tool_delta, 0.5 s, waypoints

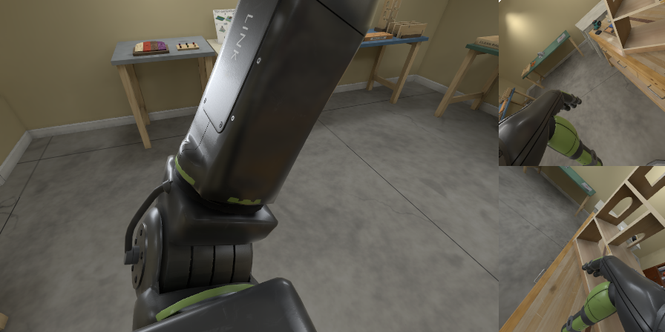R 477 58 -410, 0 100 0, 94 0 34, 96, tips 15 -12 123, 21 106 124, 4 106 125, -13 107 122, -28 104 102. L 329 12 2, 0 100 0, -94 0 -34, 96, tips 15 12 123, 21 -106 124, 4 -106 125, -13 -107 122, -28 -104 102. Base. Head 70 40. Camera 552, 0 64 77, 100 0 0

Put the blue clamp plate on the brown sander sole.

R499499500500500500500 L501501500500500500500 B582562487 E500500
